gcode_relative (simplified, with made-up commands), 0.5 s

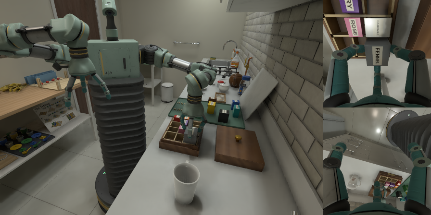R 422 -122 283, 0 0 -100, -70 71 0, 142, tips 0 -82 146, 71 41 146, -71 41 146. L 510 302 103, 0 1 -100, 7 100 1, 60, tips 0 40 146, 33 -19 146, -32 -18 146. Base. Camera 1082 -7 533, -86 25 -44, 27 96 1

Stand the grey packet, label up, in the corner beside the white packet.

T1 G91 G1 X0.0 Y0.0 Z0.0 A0.0 B0.0 C0.0 S141.6
T2 G91 G1 X0.5 Y0.9 Z-11.8 A0.0 B0.0 C0.0 S45.7
T2 M100 (thumb) 1.0 0.3 0.0
T2 M100 (middle) -1.3 -0.5 0.0
